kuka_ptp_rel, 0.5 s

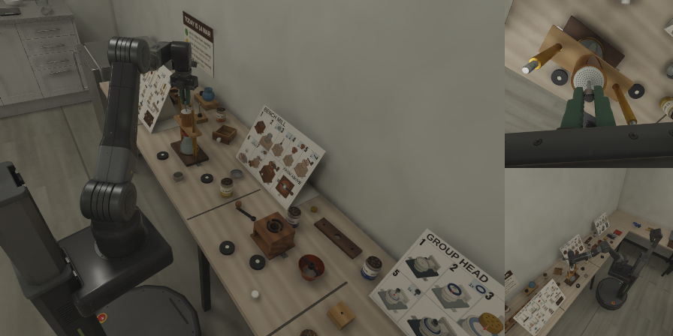R joints -44 51 47 0 82 13, 577 405 290, 0 -1 -100, 52 -86 0, 12. Torso joints 530. Base. Camera -97 -709 982, 55 54 -64, 74 -67 7

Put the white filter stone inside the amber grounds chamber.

PTP_REL {A1 -0.05, A2 2.13, A3 3.39, A4 0.00, A5 -5.53, A6 0.06}
GRIP(0.5)
